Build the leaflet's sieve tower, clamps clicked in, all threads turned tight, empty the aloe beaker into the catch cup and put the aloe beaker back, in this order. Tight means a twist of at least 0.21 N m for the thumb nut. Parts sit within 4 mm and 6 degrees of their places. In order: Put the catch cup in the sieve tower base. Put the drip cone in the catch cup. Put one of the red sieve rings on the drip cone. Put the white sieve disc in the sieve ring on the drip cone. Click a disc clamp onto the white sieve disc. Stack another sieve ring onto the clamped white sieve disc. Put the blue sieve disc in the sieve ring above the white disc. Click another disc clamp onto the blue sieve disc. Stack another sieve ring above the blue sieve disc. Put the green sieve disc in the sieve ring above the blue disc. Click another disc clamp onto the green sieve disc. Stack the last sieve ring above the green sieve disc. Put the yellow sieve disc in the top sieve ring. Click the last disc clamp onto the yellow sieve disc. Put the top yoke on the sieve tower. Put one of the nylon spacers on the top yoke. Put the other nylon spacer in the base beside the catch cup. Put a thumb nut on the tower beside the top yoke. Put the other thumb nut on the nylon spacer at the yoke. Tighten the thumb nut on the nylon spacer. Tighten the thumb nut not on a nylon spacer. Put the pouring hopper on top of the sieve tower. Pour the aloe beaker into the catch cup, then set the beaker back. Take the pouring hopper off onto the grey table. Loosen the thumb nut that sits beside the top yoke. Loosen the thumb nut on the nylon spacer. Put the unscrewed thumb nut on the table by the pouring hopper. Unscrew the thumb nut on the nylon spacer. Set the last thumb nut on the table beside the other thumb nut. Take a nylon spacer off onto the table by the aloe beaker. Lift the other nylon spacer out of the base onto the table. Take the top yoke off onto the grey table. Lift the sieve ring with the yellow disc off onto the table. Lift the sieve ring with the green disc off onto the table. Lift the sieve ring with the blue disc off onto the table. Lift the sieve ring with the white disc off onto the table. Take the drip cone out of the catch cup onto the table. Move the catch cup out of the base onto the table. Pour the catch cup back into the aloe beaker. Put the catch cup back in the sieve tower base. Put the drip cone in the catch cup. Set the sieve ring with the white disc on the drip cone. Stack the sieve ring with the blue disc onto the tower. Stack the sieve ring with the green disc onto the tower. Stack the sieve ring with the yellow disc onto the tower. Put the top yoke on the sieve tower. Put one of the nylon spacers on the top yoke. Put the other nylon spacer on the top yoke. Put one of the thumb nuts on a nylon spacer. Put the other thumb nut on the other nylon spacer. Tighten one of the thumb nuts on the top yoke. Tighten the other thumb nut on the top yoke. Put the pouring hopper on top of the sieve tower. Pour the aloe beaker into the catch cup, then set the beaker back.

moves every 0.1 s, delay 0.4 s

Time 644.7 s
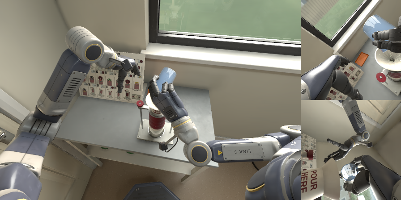C551 R509580335501506600427432505047t515516624i523577625m506579625r489543556l478542551e606589286 L476591351500600500448500415096t515513623i521394624m504394625r487393621l472399604e413591297 E495552

R503499505487500509500
R504499505485500511500
R504499504485500510500e501502497
R504500504485500510500e501501498
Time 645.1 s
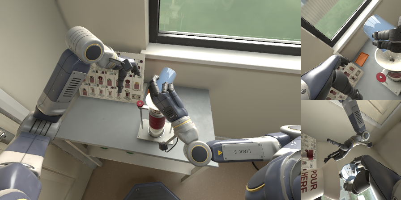C551 R509580335501507600427432506047t515516624i523577625m506579625r489543556l478542551e606589286 L476591351500600500448500415096t515513623i521394624m504394625r487393621l472399604e413591297 E495552

R504501505485500510500e501501497
R504500505485500511500
R503499504485500511500
R503499503485500510500
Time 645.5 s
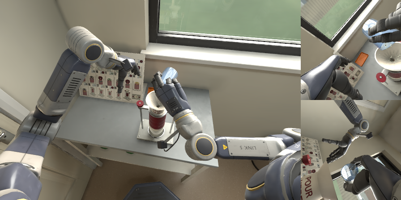C551 R510581338498530595438425522047t515516624i523577625m506579625r489543556l478542551e607591284 L476591351500600501448500415096t515513623i521394624m504394625r487393621l472399604e413591297 E495552

R503499503485500510500
R503498503485500510500
R503498503486500510500
R508500503490500508500
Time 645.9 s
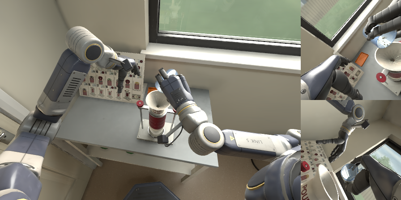C551 R512582340492550586451423540047t515516624i523577625m506579625r489543556l478542551e607591283 L476591351500600501448500415096t515513623i521394624m504394625r487393621l472399604e413591297 E495552

R517502505493501506500
R529505508492502507500e522485466
R539508511489503509500 L500499498
R544515513487503511500
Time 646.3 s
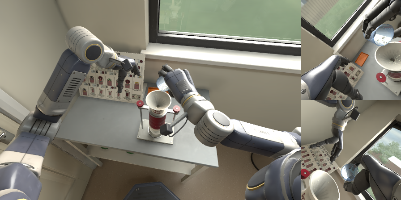C551 R513582341483566573462427557047t515516624i523577625m506579625r489543556l478542551e607590283 L476591351500600500448500415096t515513623i521394624m504394625r487393621l472399604e413591297 E495552

R545522513487503512500
R542529512487504512500
R538534512486504512500e508481473
R534538511486503512500e507479484
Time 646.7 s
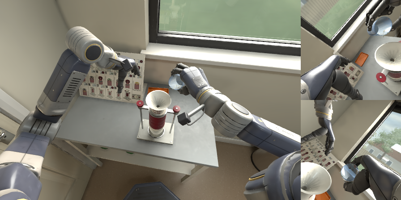C551 R526586345477574564472432568047t515516624i523577625m506579625r489543556l478542551e616585269 L476591351500600501448500415096t515513623i521394624m504394625r487393621l472399604e413591297 E495552

R532540510486503512500
R532540510486503512500
R532540510486503512500
R532539510486504512500
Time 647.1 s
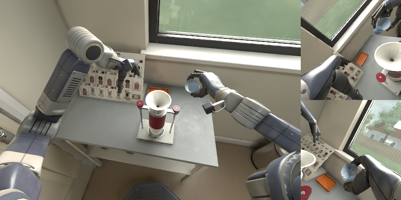C551 R544600351466580549488444582047t515516624i523577625m506579625r489543556l478542551e622578251 L476591351500600501448500415096t515513623i521394624m504394625r487393621l472399604e413591297 E495552

R531537509487504512500
R530534509488503511500
R529533509488503510500
R526532508489503509500
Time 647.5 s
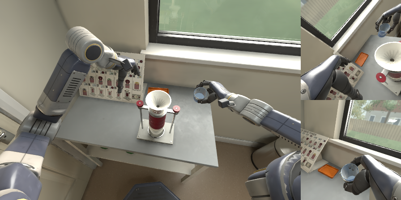C551 R558618355452581533501462593047t515516624i523577625m506579625r489543556l478542551e624567251 L476591351500600501448500415096t515513623i521394624m504394625r487393621l472399604e413591297 E495552

R523532507490503509500e490493536
R519533505490502509500e490508532
R515534503490502508500e492518524
R508530501493502505500e495524512
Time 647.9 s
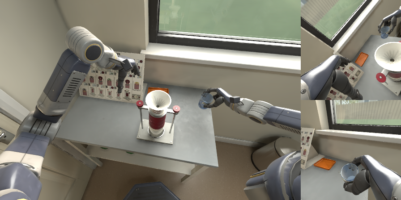C551 R571634359440577521511482598047t515516624i523577625m506579625r489543556l478542551e623553265 L476591351500600501448500415096t515513623i521394624m504394625r487393621l472399604e413591297 E495552

R502523500496501503500e497523505
R499512499e499515500
Re500507499
hold
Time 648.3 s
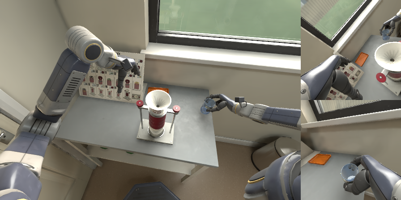C551 R579648361431572512515498599047t515516624i523577625m506579625r489543556l478542551e619554278 L476591351500600501448500415096t515513623i521394624m504394625r487393621l472399604e413591297 E495552

hold
Rt501519497i499491499m500490498
R499499499t500507500i500497500m500497500
R500498499t500499500i500501500m500501500
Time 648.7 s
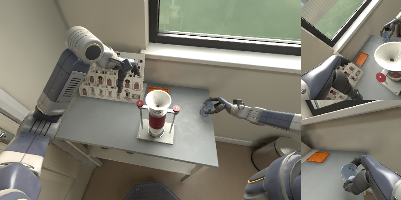C551 R579653362430571511516500599047t515516624i523577625m506579625r489543556l478542551e619561279 L476591351500600501448500415096t515513623i521394624m504394625r487393621l472399604e413591297 E495552

R501496498t500498500i500502500m500502500e502502495
R508489497t500497500i500503500m500503500e504498490
R516481496t500497500i500504500m500504500e505492488
R522473495t500489500i500511500m500511500r500498504l501498503e506486485
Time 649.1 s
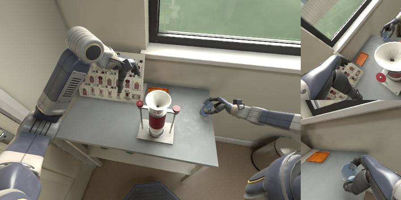C551 R579653362430571511516500599048t515515625i524577626m506579626r489543556l478542551e619561279 L476591351500600500448500415096t515513623i521394624m504394625r487393621l472399604e413591297 E495552

R523468495t500482500i500519500m500518500r500499504l501497504e505481485
R518464496t500481500i500519500m500518500r500498507l500498504e503476490
R511463497m500511499l501498503e501473492
R506468498r500500504l501499504e501481491
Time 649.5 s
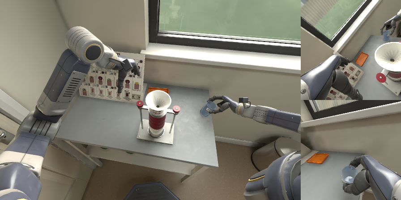C551 R584647361430571511516500599056t515511625i524581626m506583626r489543556l478542551e621559275 L476591351500600500448500415096t515513623i521394624m504394625r487393621l472399604e413591297 E495552

R504476498r500500502l501500504
R502487498r500500502
hold
Rr500500501l500500501
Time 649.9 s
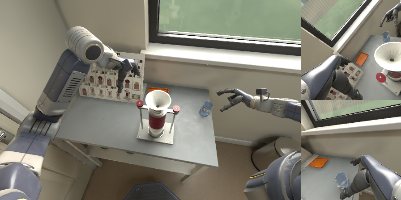C551 R591632360430571511516500599095t515492624i524602625m507602625r490540563l478539556e622549269 L476591351500600500448500415096t515513623i521394624m504394625r487393621l472399604e413591297 E495552

hold
hold
Rr500500501
hold
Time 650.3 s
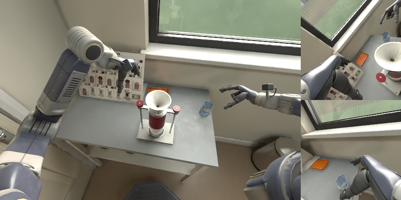C551 R592628359430571511516500599096t515491624i524602626m507602625r490540565l479539559e622545267 L476591351500600500448500415096t515513623i521394624m504394625r487393621l472399604e413591297 E495552

hold
hold
hold
R499498499
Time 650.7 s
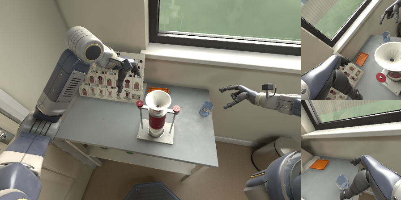C551 R592628359430571511516500599096t515491624i524602626m507602625r490540566l478539560e622545267 L476591351500600500448500415096t515513623i521394624m504394625r487393621l472399604e413591297 E495552

hold
hold
hold
hold
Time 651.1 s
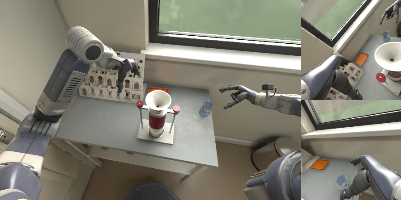C551 R592628359430571511516500599096t515491624i524602626m507603625r490540566l478539560e622545267 L476591351500600500448500415096t515513623i521394624m504394625r487393621l472399604e413591297 E495552

hold
hold
hold
hold
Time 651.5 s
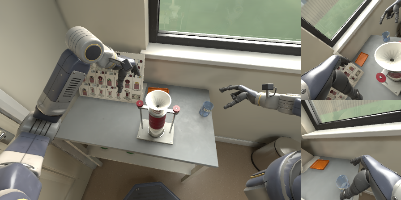C551 R592628359430571511516500599096t515491624i524602626m507603625r490540566l478539560e622545267 L476591351500600500448500415096t515513623i521394624m504394625r487393621l472399604e413591297 E495552

hold
hold
hold
hold
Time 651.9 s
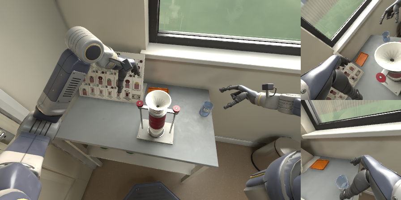C551 R592628359430571511516500599096t515491624i524602626m507603625r490540566l478539560e622545267 L476591351500600500448500415096t515513623i521394624m504394625r487393621l472399604e413591297 E495552

hold
hold
hold
hold
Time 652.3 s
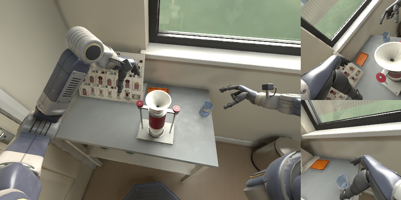C551 R592628359430571511516500599096t515491624i524602626m507603625r490540566l478539560e622545267 L476591351500600500448500415096t515513623i521394624m504394625r487393621l472399604e413591297 E495552

done
